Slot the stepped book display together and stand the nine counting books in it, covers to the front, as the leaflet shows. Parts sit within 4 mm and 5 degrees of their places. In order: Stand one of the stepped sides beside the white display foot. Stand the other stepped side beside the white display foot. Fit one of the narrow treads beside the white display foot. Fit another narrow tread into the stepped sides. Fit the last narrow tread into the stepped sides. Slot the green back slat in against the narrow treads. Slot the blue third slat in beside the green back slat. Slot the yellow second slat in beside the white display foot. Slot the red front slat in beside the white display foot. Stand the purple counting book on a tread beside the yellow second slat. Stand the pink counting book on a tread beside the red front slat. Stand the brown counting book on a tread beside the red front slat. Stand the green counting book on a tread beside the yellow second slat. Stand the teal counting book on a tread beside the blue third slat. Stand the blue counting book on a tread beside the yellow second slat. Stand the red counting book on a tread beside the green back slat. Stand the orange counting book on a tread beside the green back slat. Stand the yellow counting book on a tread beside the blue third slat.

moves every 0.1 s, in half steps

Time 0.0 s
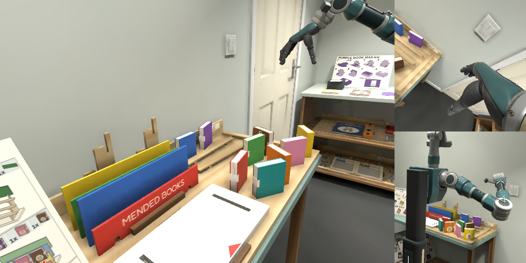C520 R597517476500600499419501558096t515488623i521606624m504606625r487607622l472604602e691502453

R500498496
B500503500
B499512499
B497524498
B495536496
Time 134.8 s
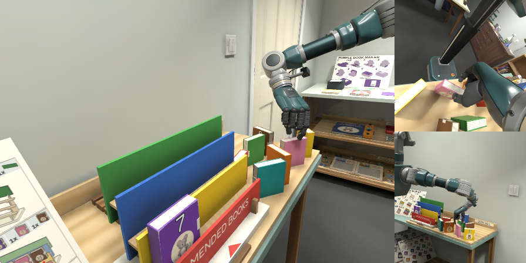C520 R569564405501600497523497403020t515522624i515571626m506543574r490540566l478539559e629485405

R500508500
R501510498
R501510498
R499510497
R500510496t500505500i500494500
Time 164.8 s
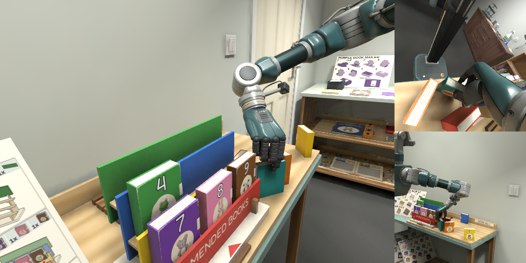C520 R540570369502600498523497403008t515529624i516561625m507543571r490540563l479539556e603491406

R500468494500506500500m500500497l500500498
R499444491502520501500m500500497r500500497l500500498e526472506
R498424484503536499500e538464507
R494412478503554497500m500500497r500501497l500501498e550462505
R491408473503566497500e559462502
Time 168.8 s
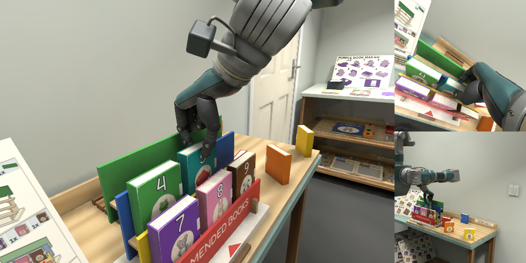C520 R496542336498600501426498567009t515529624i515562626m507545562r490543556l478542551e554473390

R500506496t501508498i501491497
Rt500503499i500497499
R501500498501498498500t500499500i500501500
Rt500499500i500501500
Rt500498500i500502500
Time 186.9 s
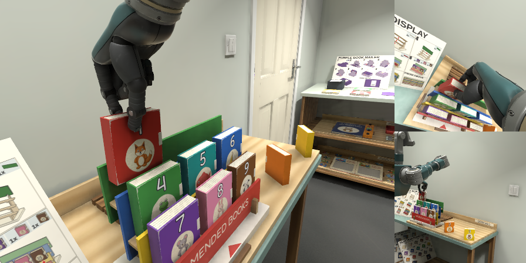C520 R473522319497600501427497568008t515531624i515563625m507545563r490543556l478542551e538448366

R502504501503498497500
R499510504507496492500e492520499
R496514505507498492500e489530500
R497518501e492530503
R500518500e495530507
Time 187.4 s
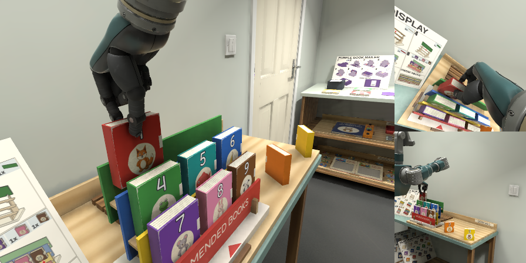C520 R473525321502600505425498567008t515531624i515563625m507545563r490543556l478542551e537452366

R503520497e495532507
R503518499e497530507
R501516498e498526506
R501512498e498528506
R501508498e498528506
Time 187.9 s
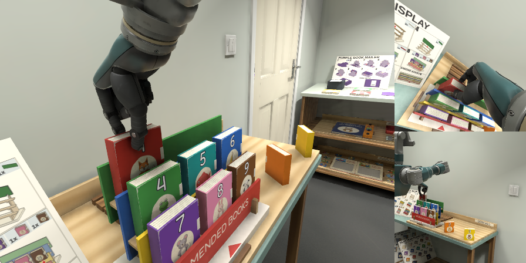C520 R473530320501600505425498567008t515531624i515563625m507545563r490543556l478542551e536459368

R503506499501498498500t501505499i501495499e500524506
Rt499500500i500499500e502518507
Rt500499500i500501500
Rt500498500i500502500
Rt500498500i500502500
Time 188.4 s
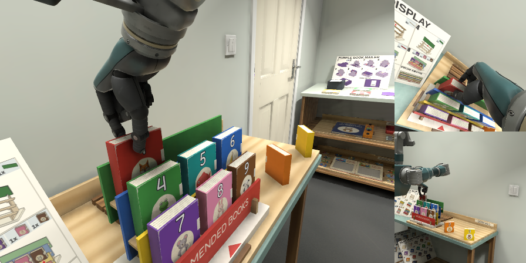C520 R473531321502600505425498566011t515529624i515565625m507545563r490543556l478542551e536463369

Rt500497500i500503500
Ri500502500
R501498498t500498500i500502500m500499505r500499502l500498504
R501494498m500499506r500498506l500499503
R504478501499498502500t500499500i500501500m500500506r500498504l501498506
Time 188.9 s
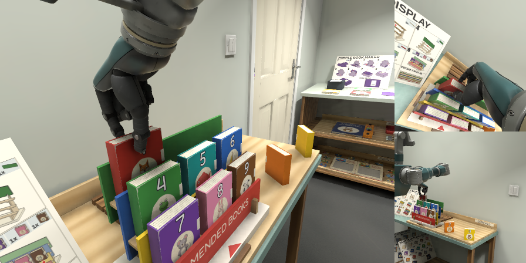C520 R473530321502600505425498566015t515526624i515568625m507544568r490541559l478540554e536463369

R512464509499496502500m500500503r500497504l501499504
R530460533499488502500t500499500m499500502r500499505l501499504
R550470559499480502500t500497500i500503500m499500502l500500502
R569484581497470501500l500500502
R582500591496462500500m500500502r500500502e626500612
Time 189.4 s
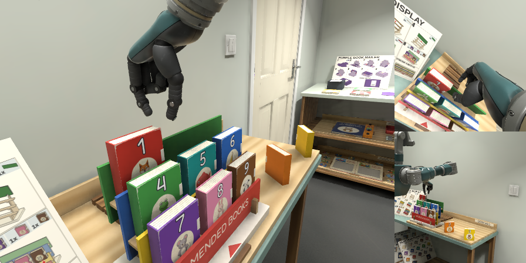C520 R484523334500600504414498551019t515523624i515571625m506544571r490540565l479539559e549459384

R588512593497454501500m500500502r500500501e649506608
R590518587497450501500m500500502e661516592
R590524583496448499500m500500502e673524575
R589530580496448499500e673524551
R588536576498454499500
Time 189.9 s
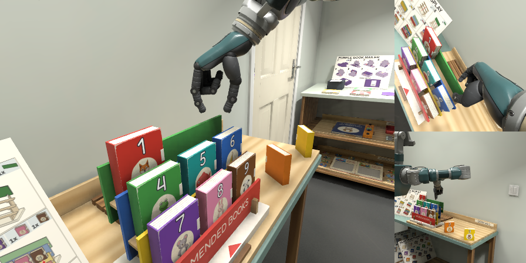C520 R508529358499600500400499508020t515523624i515572625m506544573r490540566l479539560e592463406

R590540572500460500500m500499501
R592548567500468500500
R591554564500474500500
R590560560500478500500
R589564557499482502500e609520470
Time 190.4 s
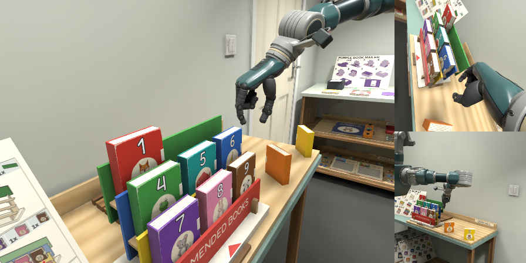C520 R532543375498600499402498483019t515523624i515572625m506543574r490540566l479539560e629470405

R589566552500488500500
R581564550502490501500
R568562540502492501500
R552556531502494501500
R534548518
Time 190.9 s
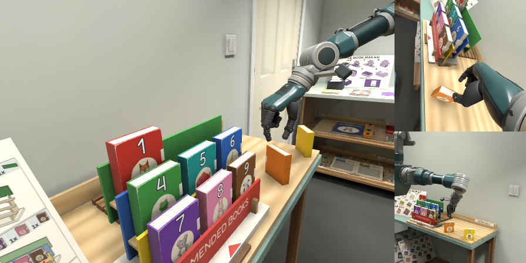C520 R550559387497600499403497476019t515523624i515572625m506543574r490540566l479539560e647475398

R519538507
R506522500
R501510498
hold
hold
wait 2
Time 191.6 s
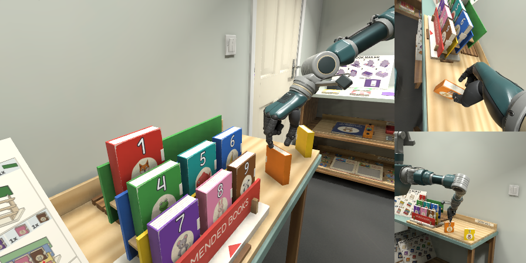C520 R552564387497600499403497475019t515523624i515572625m506543574r490540566l479539560e647476398

hold
R500504496501498498500
R500508496
R500510496
R501510496
R501510496
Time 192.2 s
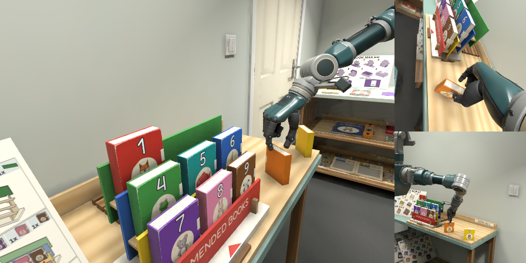C520 R552566387498600499403498474019t515523624i515572625m506543574r490540566l479539560e646476399

R500510496t500502500i500498500
R499510497t500504500i500495500e497506501
R499510497e498510499
R500510496t500504500i500495500e498510499
R500510496t500503500i500495500e500506500
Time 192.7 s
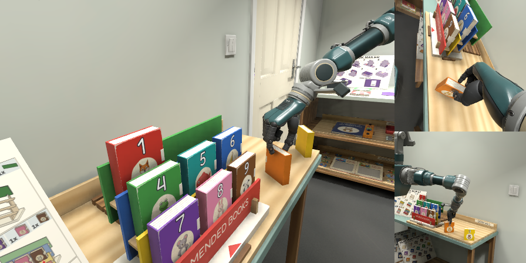C520 R552569387498600499403498474013t515527624i515567625m506543574r490540566l479539560e645477399

R500506496500500500500t500503500i500495500
Rt500503500i500495500
Rt500504500
Rt500501500i500497499
Rt501506499i501493498m500500498r500501499l500500499
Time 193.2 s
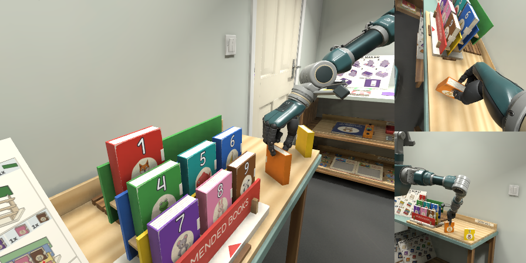C520 R552570387498600499403498474009t515529625i515563626m506543574r490540566l479539560e644478399

Rt501510497i502489496m500500497r500500497l501500497
R500496496t501511497i502489497m500500497
R498478495t501512497i502488497m500500497r500500497
R490454492500502500500m500500497r500500497l501500497
R478428485501504498500m500500497
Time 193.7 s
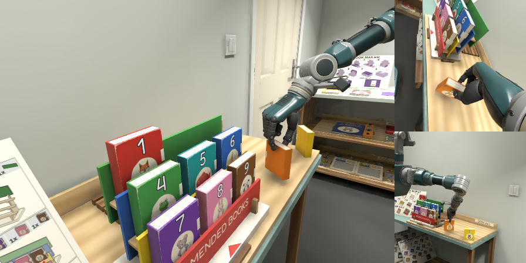C520 R551564387498600499403498475008t515530624i516562626m506543570r490540561l479539556e646477399

R462406481501506498500i501489496m500500497r500500497
R451396476501506498500m500500497r500500497l500500498
R445392472501508496500
R442394468500512496500m500500497r500501498l500501498
R439398465499516497500e449468521
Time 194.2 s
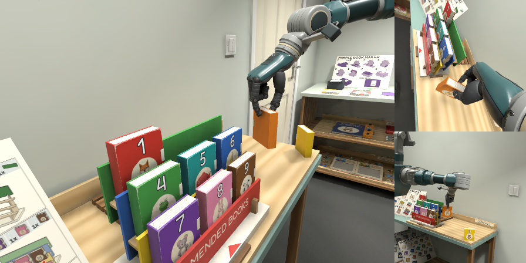C520 R537537381501600499401501484008t515530624i516562625m506543565r491540558l479540553e641473401

R435402457501520498500
R429408450501524496500m500501498r499501499l500501499
R425418440501532498500
R421430432501538498500
R419444423503546499500m500501499r500501499l500501499
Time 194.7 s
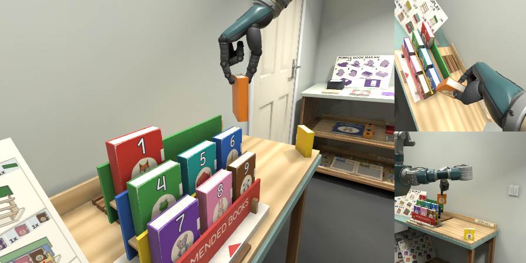C520 R517515367503600500401503511008t515530624i516562625m506544563r490541557l479541552e615461407

R417458416502552501500
R416472413501554503500e335448467
R420486414500554504500e335454445
R428502422502552505500
R439518431502546507500
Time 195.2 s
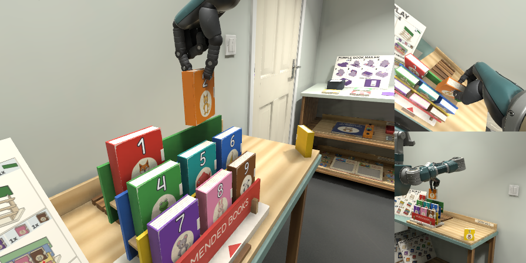C520 R496511346501600501417500556009t515530624i516562625m506545562r490542556l478542551e573449397

R456534448500534506500
R471546465500524504500
R484544481501514503500
R494536489
R500522496e491508494
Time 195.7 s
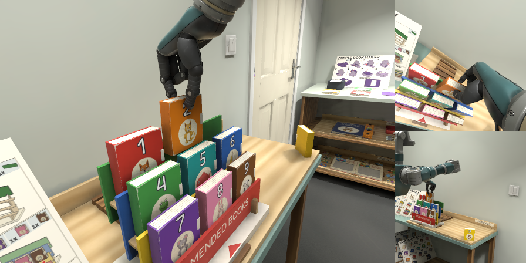C520 R490522340498600502427498568009t515530624i516562625m506545562r490542556l478542551e556454389

R501512496
hold
hold
hold
R495502502499500497500
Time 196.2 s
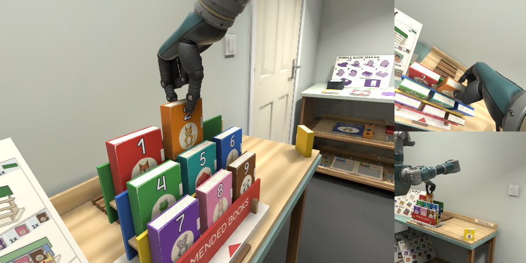C520 R490523340498600502426498568009t515530624i516562625m506545562r490542556l478542551e556455389

R491508505
R492514503
R498518499
R501518498
R501518496
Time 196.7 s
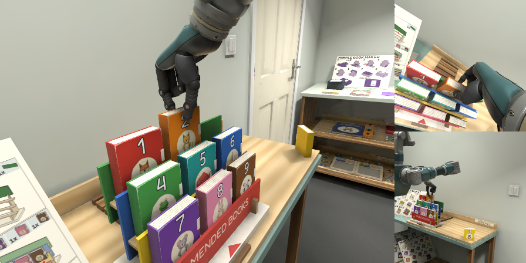C520 R489527341499600501427499568009t515530624i516562625m506545562r490542556l478542551e555457389

R501516496
R499514497
R499510497
R501506496t501509498i501492498r500501500
R501502496t500503499i500497499
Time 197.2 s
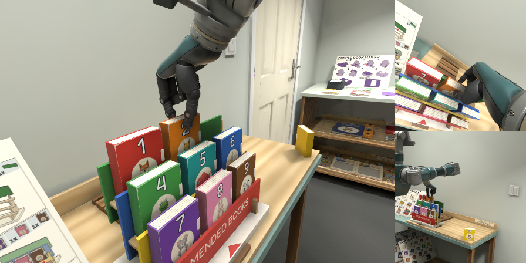C520 R489530341499600501427499568009t515529624i516562625m506545562r490542556l478542551e555459389

R501500496500498500500t500499500i500501500r500499500
Ri500501500r500499500
Rt500498500i500502500
Rt500498500i500502500
Rt500496500i500504500
Rm500500501l500500501
Rt500498500i500503500m500499505r500498503l500499501
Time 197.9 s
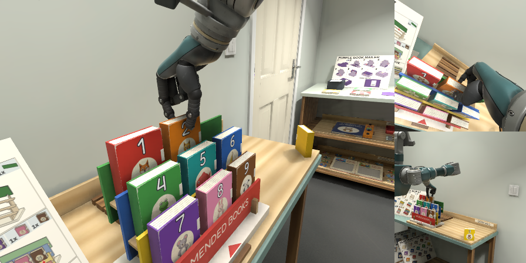C520 R489530341499600501426499567016t515525625i515567626m506545562r490542556l478542551e555459389

R501494498m500499506r500499506l500498505
R504478501500498500500m500500506l500499503
R511464511500492500500m500501504r500500504l501499506
R531466531500478500500m500501503e564476538
R550480554500466500500t500498500i499503500r500500502l501499504e600484557
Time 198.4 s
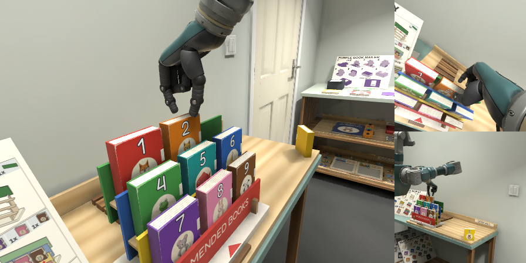C520 R492525344499600501421499562017t515524624i515569626m507545570r490540563l479540557e562456393

R567498574499460502500m500500502r500500502l500500502e636506569
R576514586499460502500i500502500r500500502l500500501e655522564
R581526590499464502500m500500502r500500502l500500501e662530547
R579532587500470500500m500499501e662532532
R578536585498474499500m500499501e656534514
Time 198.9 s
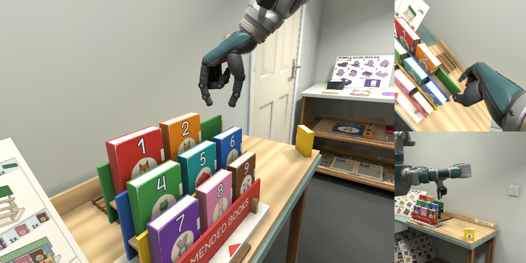C520 R511529367498600499405498533020t515522624i515571626m507545573r490540566l479539560e601460407

R576538586498476499500m500499501e644532499
R578540587498480499500e634528487
R578542585498482499500m500500501
R578542585498482499500
R581540584500484500500
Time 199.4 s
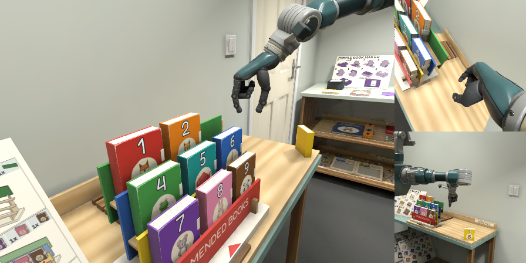C520 R532539390499600497401500514020t515522624i515571626m507544574r490540566l479539560e635468403

R585540579500486500500
R588538576500488500500
R592536573502490501500
R596534568502492501500
R600532561503496499500
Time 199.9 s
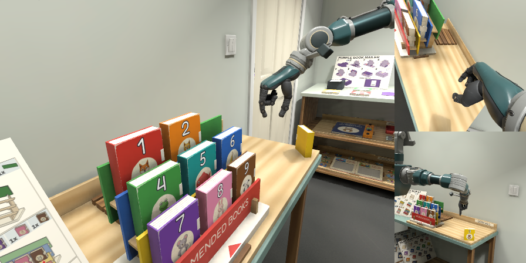C520 R556550410498600496400499505020t515522624i515571626m507544574r490540566l479539560e656475393

R605530556504498500500
R606528548504502500500e557520449
R602528541504504501500
R586528532504504501500
R568532525504504500500
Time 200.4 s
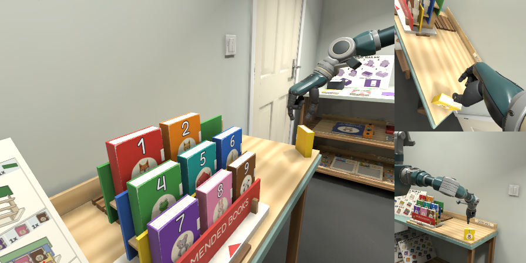C520 R583557423497600499400497507020t515522624i515571626m507544574r490540566l479539560e670479380

R542532514
R521530506
R506520502
Re495492507
R499500497
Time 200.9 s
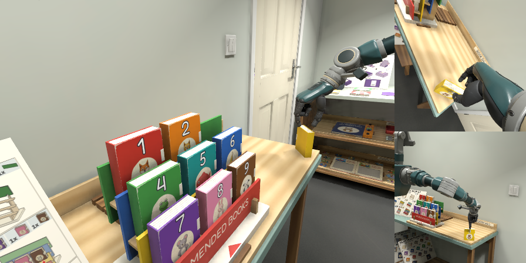C520 R589564426498600500400498508020t515522624i515571626m507544574r490540566l479539560e670479380

R500500496
R500500496500502500500
hold
hold
R499498497
R499502497
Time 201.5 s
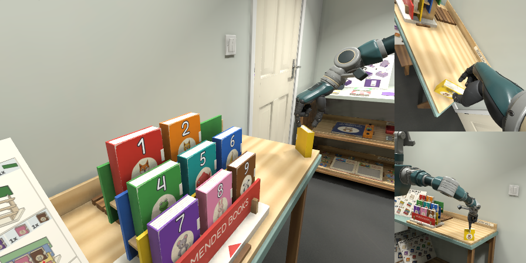C520 R589564426498600500400498508020t515522624i515571626m507544574r490540566l479539560e670479380

R498506499
R499510497
R499510497
R499510497e494490509
R499508497t500504500i499496500
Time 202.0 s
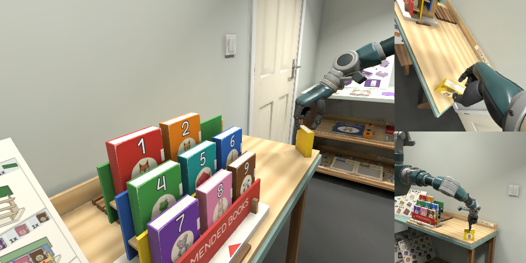C520 R588567426498600500400498508020t515522624i515571626m507544574r490540566l479539560e669478382

R500510496t500505500i499494500
R499508497t500505500i500494500
R499508497t500505500i501493500
R500508496t500504500i501494500
Rt500504500i500494500
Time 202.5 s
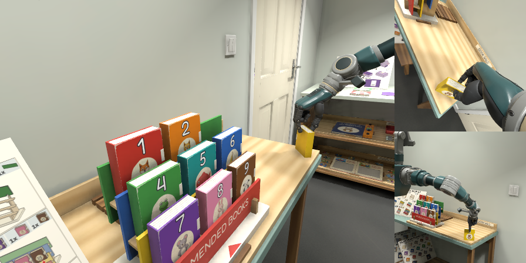C520 R588570426498600500400498508010t515529625i515563626m507544574r490540566l479539560e667478383

Rt500502499i500497499
R501500498t501506498i501493497m500500499r500500499l500500499
R501500498t501510497i502489496m500500497r500500497l500500497
Rt502512497i502489496l501500497
R497494497m500500497r500500497
